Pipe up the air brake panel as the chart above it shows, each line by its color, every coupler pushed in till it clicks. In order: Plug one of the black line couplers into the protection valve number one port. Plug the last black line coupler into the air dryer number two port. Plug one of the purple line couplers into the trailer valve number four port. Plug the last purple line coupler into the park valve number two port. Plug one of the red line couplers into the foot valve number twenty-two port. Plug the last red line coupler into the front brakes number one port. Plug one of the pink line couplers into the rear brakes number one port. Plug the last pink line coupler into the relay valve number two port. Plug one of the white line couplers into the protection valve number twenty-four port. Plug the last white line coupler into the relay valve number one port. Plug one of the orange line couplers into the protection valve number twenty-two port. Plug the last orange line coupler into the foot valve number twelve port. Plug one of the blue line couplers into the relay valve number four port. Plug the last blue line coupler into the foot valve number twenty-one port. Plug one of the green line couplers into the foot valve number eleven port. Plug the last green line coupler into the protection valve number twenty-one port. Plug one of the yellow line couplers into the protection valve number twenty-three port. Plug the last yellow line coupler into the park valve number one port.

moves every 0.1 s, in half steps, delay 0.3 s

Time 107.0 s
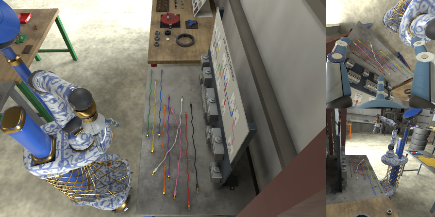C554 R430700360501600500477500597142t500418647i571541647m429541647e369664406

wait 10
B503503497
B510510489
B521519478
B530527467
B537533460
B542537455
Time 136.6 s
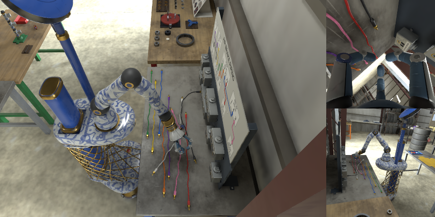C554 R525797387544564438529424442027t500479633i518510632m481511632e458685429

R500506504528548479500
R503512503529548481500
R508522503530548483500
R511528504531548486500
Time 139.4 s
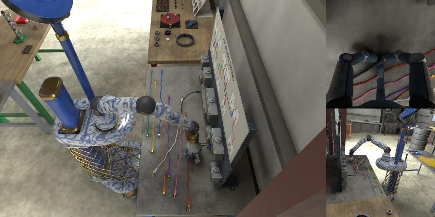C554 R542825385510592463428481433019t500485633i517509631m485509633e475713409

Rt500502498i496498499m505497497
Rt500505497i492496497m509494495
R500510500t500506497i490495496m510493494
R500506500498500501500
R496502502485500496500t500506496
R494500501472498490500i497498500m510493493
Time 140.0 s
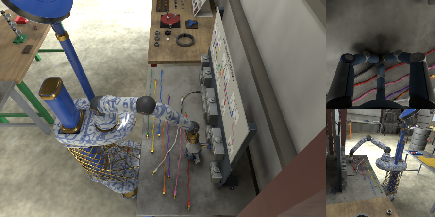C554 R542825385510592463428481433015t500487632i515508629m487509632e475714409

R489496500467498488500t500507496i498499501m509492494
R489496500465500489500i498499501
R489496500463500490500
R490496502463500490500t500508495i497499500m508491493
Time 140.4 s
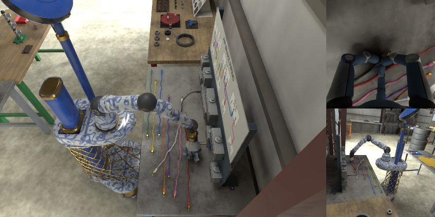C554 R541824386513586451428474436009t500487632i508504626m489510632e477712418

R490494502462500488500
R490492502465500489500
R494482501477498493500
R497474499
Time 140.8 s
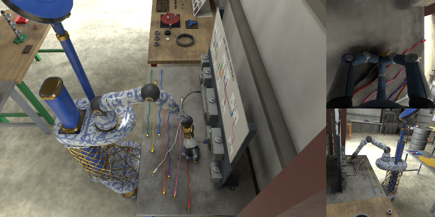C554 R539823385519568429425463445008t500487633i507504626m490510633e480714433

R498482501t500507496i501501502m506492495
hold
hold
hold
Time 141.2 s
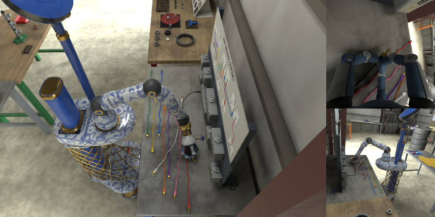C554 R538819385521560423424460448007t500487633i507504626m490510633e480713438

R492480501
R485460505500494500500
R482444514500484500500t500506497m506493495
R483436525500474500500i501500502
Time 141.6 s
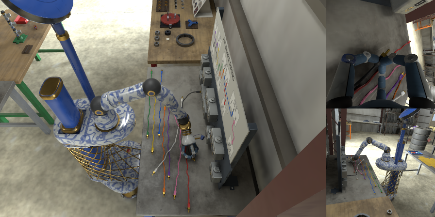C554 R538818385521560423424460448008t500487633i507504627m490510633e480712438

R486432532501468502500
R486436537503464501500t500506496m506492494
R488442547503464501500t500506495i500500501
R490448561503464503500t500507495i499499500m507491493
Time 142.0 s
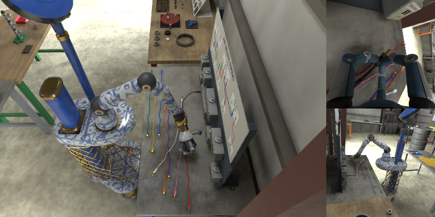C554 R534804391535560428435460436008t500488634i507504628m490510634e470697440

R495464579503466503500m508491493
R498480595503470503500
R502496604503476503500t500506495i500500501m506492494
R502506606502480504500t500505496i501501502m505493495
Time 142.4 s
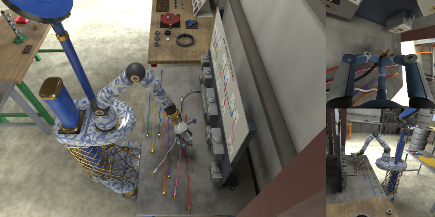C554 R533794402550562439453461421007t500488634i507504627m490510634e459685442

R504510605502482506500
R504510605504482505500
R504512605503482503500t500506496i500500501m505492494
R504512605503484503500t500505496i500501501m504492495
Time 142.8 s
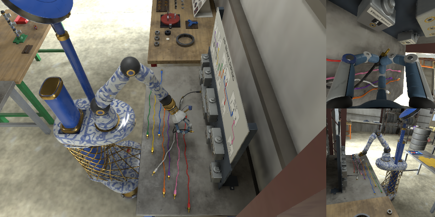C554 R534793424558564450468461414008t500487633i507504627m491511634e456684449

R505510607504482505500
R502510606504482505500
R502510606503482503500t500506496i499500500
R505510607502482504500t500505497i500501501
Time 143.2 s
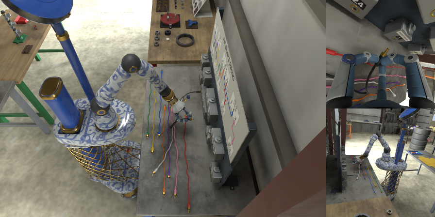C554 R535796450563567461483463409008t500487633i508504628m491511633e457686456

R504510605502482504500
R504510605502482504500
R504510605503482503500
R505510607504480505500
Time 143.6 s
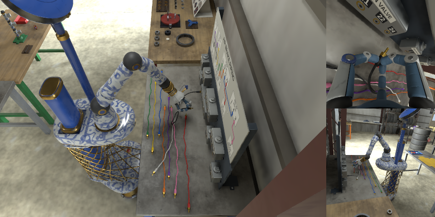C554 R536798471565569469494463407008t500487633i507504628m491511633e458689463

R504510605502480506500
R504510605502482504500t500506496i499500500m504491495
R504510605502482504500t500507495i498499499m505490494
R504510605502482504500
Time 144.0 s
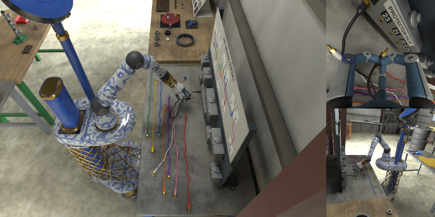C554 R538801494566572479508465407008t500487633i507504628m491511633e460695470

R505510607503482503500
R505510607503480503500
R512512602502480504500
R520514592502484504500
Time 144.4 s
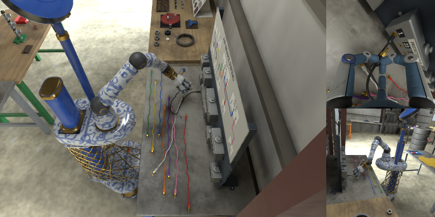C554 R539803517566574487521466408007t500487633i507504627m491511633e463703477

R538518566501488502500
R551520541503492501500
R551518517
R541512504
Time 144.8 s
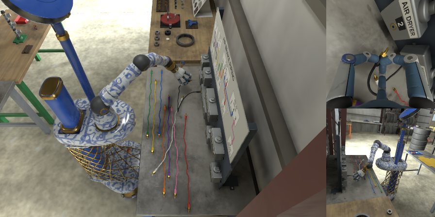C554 R543806538564576496533467412007t500487633i506504627m491511633e466716484

R523504499501498497500
Rt500506496i501500501m503490495
R501500497i502501502m502491496
hold
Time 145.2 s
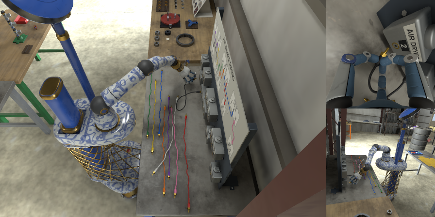C554 R552809542564577498535468412007t500487633i506504627m491510633e470724485

hold
R504498500500506500500
R504496500500512500500
R504496500501518502500
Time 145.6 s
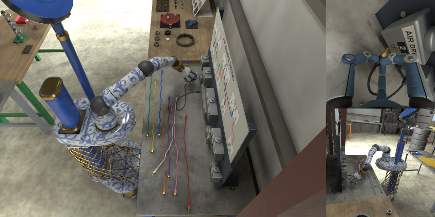C554 R552810542565576498536468412007t500487633i507504627m491510633e470724485

R506496499501520502500
R508496499500520500500
R506496499500520500500
R506496499500516500500
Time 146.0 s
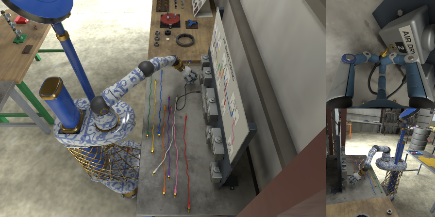C554 R554809542564577492527468409008t500487633i507504628m491510633e470729487

R504498500500512500500
R504502498
R505506496
R507506495
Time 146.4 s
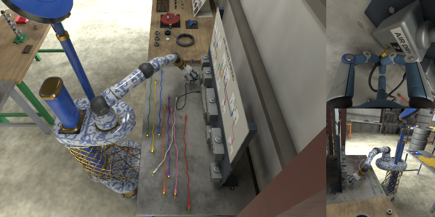C554 R555808541562577484516469406008t500487633i507504628m491510633e469735490

R509504496
R510502498i499499500m503490495
R510498498m505490494
R509492500499496498500t500508495i499499499m507490493
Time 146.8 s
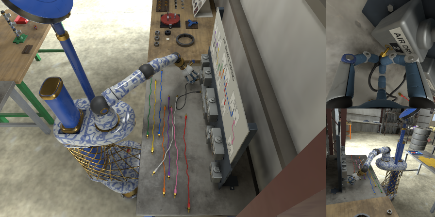C554 R556810541561577483514469406008t500487633i507504627m490510633e469737491

R507490501498492496500i499499500
R503490503499492492500t500507495i500500501m505491494
R503488503497492488500t500508495m506491494
R503492503499494492500
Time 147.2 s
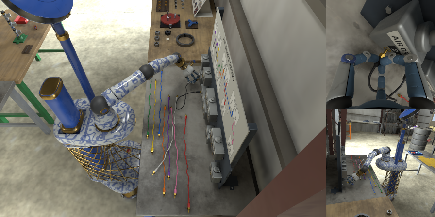C554 R557809541562577484516468407007t500487634i506503627m489509633e469736490

R504496500
hold
hold
R504498498498500490500t500509494i499500499m508490492
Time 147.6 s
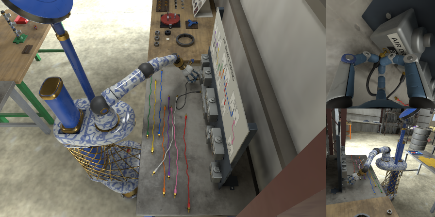C554 R557808542567573486519466408007t500487634i506503627m489509633e469733490

R504498498497500484500t500511492i496498497m512488489
R506498499496500482500t500512492
R508496499496500482500
R508496499496500482500i498499500
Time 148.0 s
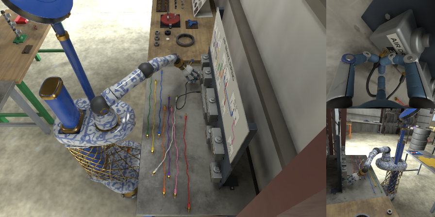C554 R558807542570570486517464408007t500487634i506503627m489509633e468732491

R508496499497500484500i499499501
Rt500512491
R504498498500500496500
hold
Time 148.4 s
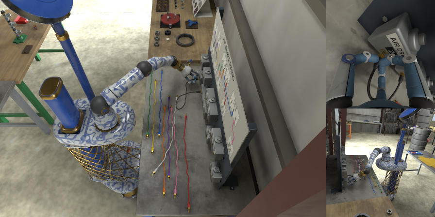C554 R559807542579560484512460409006t500487634i504502625m490510633e465733494

hold
R499498498498496494500t500509494m510491492
R495500498498494490500t500503498i499500500m503497497
R488504498499492487500t500499500i500501500m499500500e483482512
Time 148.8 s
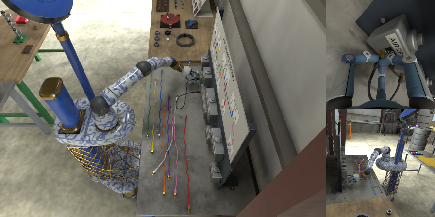C554 R559807542580559484512460409006t500487634i504502626m490510633e465733494

R482506499500490489500t500499500i501501500m498500500e481478512
R478508499498490490500t500498499i502501499m497501500
R482506499498492490500t500498499i502501499m497501500
R489504500t500494499i505503501m495502500
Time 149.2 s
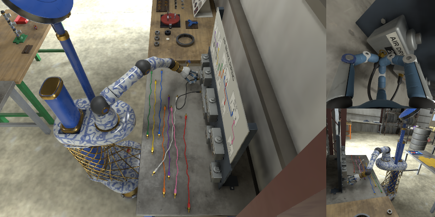C554 R558807542584553488513458410007t500486634i505503626m490510633e462729496

R496502500499498498500t500496499i507504504m496500499
Ri507504505m497499499
Rt500505499i503502505m502496499
Rt500507500i499500504m503496500
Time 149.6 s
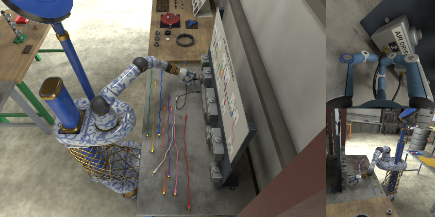C554 R555808542587548492515456411018t500480633i510506627m485512633e460727497

Ri498499502m503497500
Rt500505500i496498500m504497500
Rt500504500i500500499m504497500
Rt500504500i500500499m505497500
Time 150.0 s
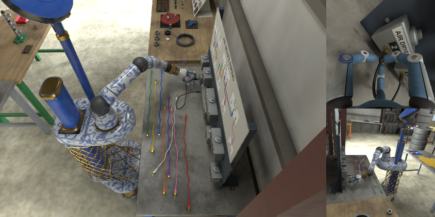C554 R554808542587548492516456412014t500486633i513508633m487508632e460727497

Rt500502500m505498500
Rt500500499m501500499
Rt500509494i489494493m512493491
Rt500517487i480488483m521488480
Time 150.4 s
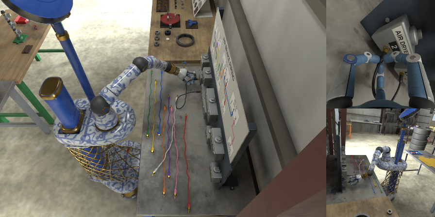C554 R554808542587548492516456412009t500489633i513507632m489506634e460727497

Rt500518486i478487481m522487479
Rt500518485i478487480m522487478
Rt500520483i476486478m525486474
Rt500522481i475485476m527485471
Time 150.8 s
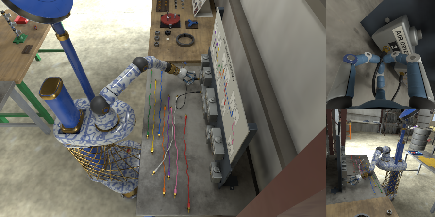C554 R554808542587548492516456412008t500490633i512507631m490505633e460727497

Ri481489483
hold
hold
R506498498
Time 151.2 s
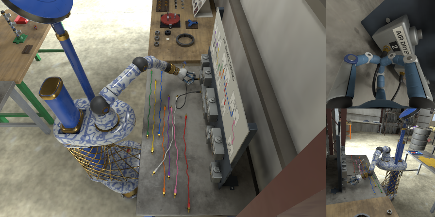C554 R554808542587548492516456412001t500491633i506504627m491506632e460727497

R508496499
R510494498
R514494496
R516494497
R521494498
R527496497
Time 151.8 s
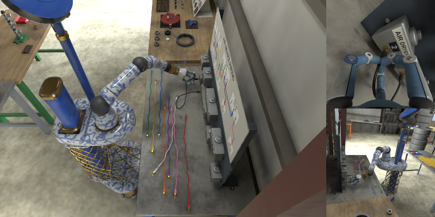C554 R554808542587548492516456412001t500491633i506503627m491505632e460727497

R531496495
R533496495
R531496495
hold
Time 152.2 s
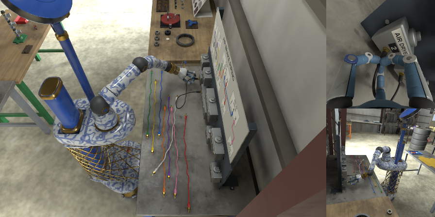C554 R555807543587548492516456412001t500491632i505503627m491505632e461728497

R528494494
R519494494
R510496493
R508496494
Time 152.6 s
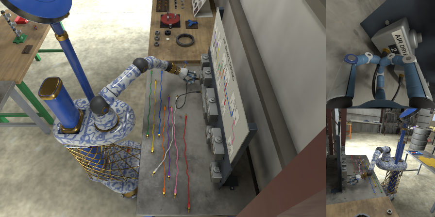C554 R556808543587549492517456412001t500491632i504503626m490505632e461729497

R510496493
hold
hold
Rt500519484i484491486m525487475
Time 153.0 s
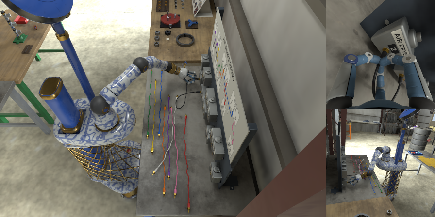C554 R556808542587548492516456412001t500491633i504503627m490505633e461728497

Rt500507492i495497495m513493487
Rt500493499i509505504m497502498
Rt500488500i514508506m491506500
Rt500488501i515510507m490507501
hold
Rt500498500i503502501m498502500
hold
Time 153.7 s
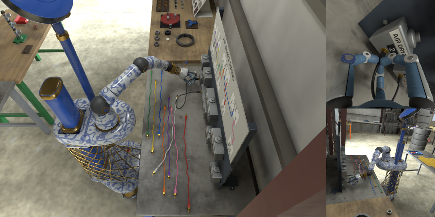C554 R557807541587548491516456412017t500482632i513507631m485508632e461728496

R492494501t500501500m501500500
R477486501
R464476503
R456466504
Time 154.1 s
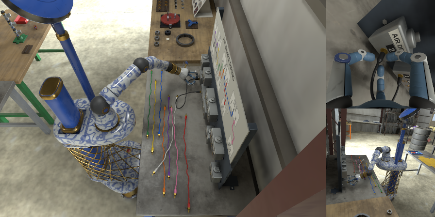C554 R556807542587548492516456412028t500478632i519511633m481511632e461728496

R450464500501496502500
R443464490501486506500
R446474476499472513500
R453492462497458519500
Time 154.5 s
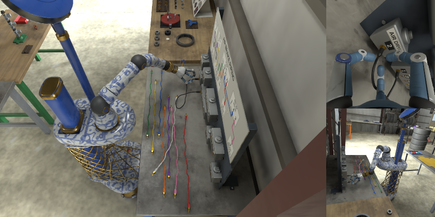C554 R549802543587548492516456412027t500478632i519511633m482511632e457718496

R459508455497450523500
R460514452495448524500
R458516453493448525500
R458516453491448524500
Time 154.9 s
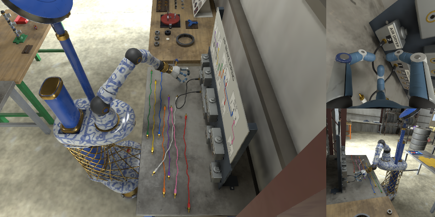C554 R536798537580557517546459421027t500478632i519511633m482511632e454700485

R460514454490446522500
R461512456487446521500
R461514456486446519500
R462514458486446517500
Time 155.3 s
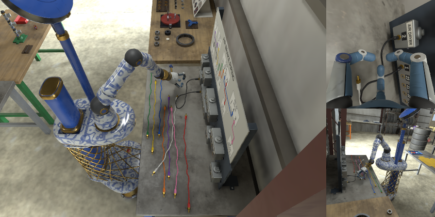C554 R528802529562569537574463444027t500478632i519511633m482511632e460692466

R461512456483444516500
R462512458481444512500
R462514458481446511500
R463514460481446511500
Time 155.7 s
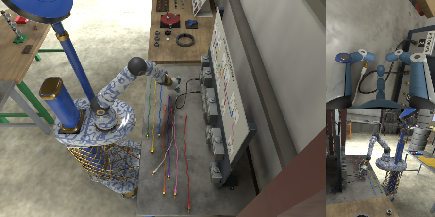C554 R518805520536580548593469481027t500478632i519511633m482511632e465692448

R465516461480450509500
R468522466483456505500
R475530474486466504500
R487534486492480501500
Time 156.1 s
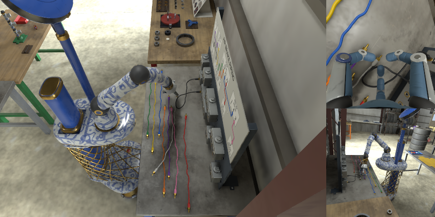C554 R508809510509590544594477527027t500478632i519511633m482511632e468694439

R495526493496492500500
R497512499498498501500
hold
hold
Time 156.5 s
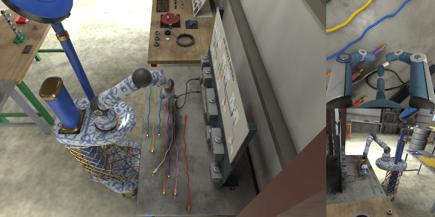C554 R504815507502592539588480543027t500478632i519511633m482511632e470697439

R500514504500496500500
R500530511500494500500
R500538515500494500500
R500538515500494500500
